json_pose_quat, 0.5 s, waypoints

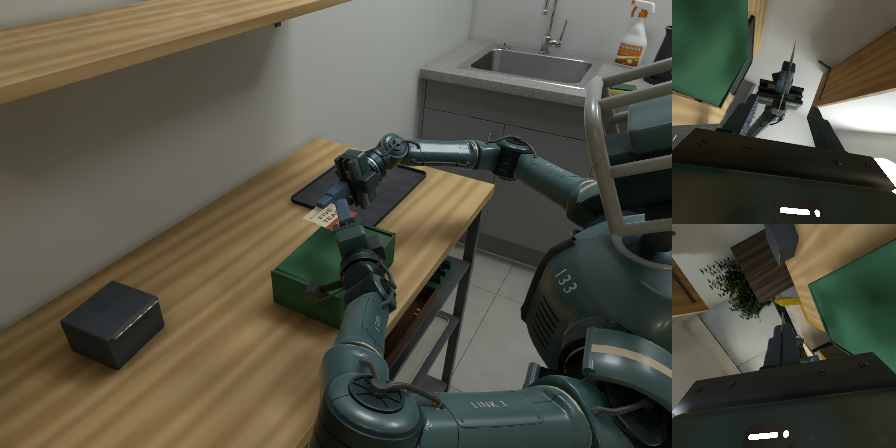R 559 -49 1053, 26 95 -20, -24 -14 -96, 0. L 484 4 1063, 58 -82 -2, 23 14 96, 70. Base. Camera 160 676 1558, 38 -74 -55, -89 -46 0
{"right": {"position": [0.559, -0.049, 1.053], "rotation": [0.631, -0.755, 0.175, -0.023], "gripper": 0.000}, "left": {"position": [0.484, 0.004, 1.063], "rotation": [0.691, 0.644, 0.306, 0.120], "gripper": 0.070}, "base": [0.000, 0.000, 0.000]}

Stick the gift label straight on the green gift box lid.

{"right": {"gripper": 0.002}, "left": {"position": [0.491, 0.002, 1.062], "gripper": 0.062}}
